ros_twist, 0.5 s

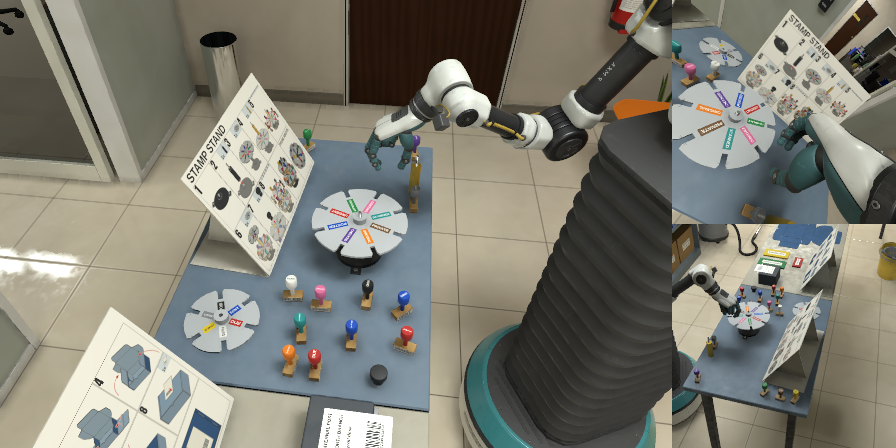R 483 -326 183, 1 0 -100, 92 -38 1, 35, tips 15 22 125, 24 72 125, 6 72 125, -10 40 66, -21 39 60. Base. Camera 855 491 888, -20 -68 -71, -95 30 -1

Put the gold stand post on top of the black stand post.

twist: {linear: {x: -0.173, y: -0.122, z: -0.039}, angular: {x: 0.01, y: 0.00, z: -0.30}}
gripper: {position: 0.035}
thumb: {thumb_x: 0.000, thumb_y: 0.000, thumb_z: 0.000}
index: {index_x: 0.000, index_y: 0.000, index_z: 0.000}
middle: {middle_x: 0.000, middle_y: 0.000, middle_z: 0.000}
ring: {ring_x: 0.000, ring_y: 0.000, ring_z: 0.000}
little: {little_x: 0.000, little_y: 0.000, little_z: 0.000}
cmd_vel: {linear: {x: 0.000, y: 0.000}, angular: {z: 0.000}}
